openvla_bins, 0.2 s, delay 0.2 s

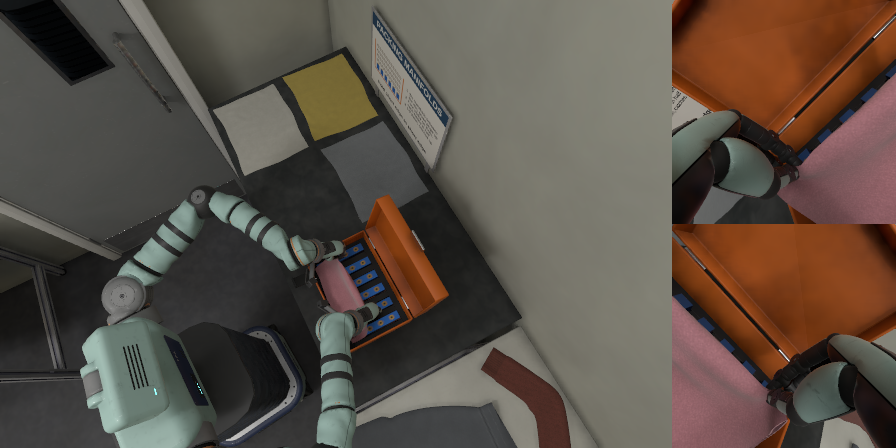R 89 252 1156, 7 33 94, 88 -46 9, 0, tips 15 40 102, 19 47 105, 4 45 103. L 1 96 1217, 8 33 94, -88 47 -9, 0, tips 13 -41 102, 19 -47 106, 3 -45 105. Base. Camera 1319, -7 -33 -94

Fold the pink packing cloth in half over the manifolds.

136 128 136 130 132 127 0 128 128 128 128 128 128 128 128 128 135 127 135 130 131 127 0 128 128 128 128 128 128 128 128 128 128 128 128
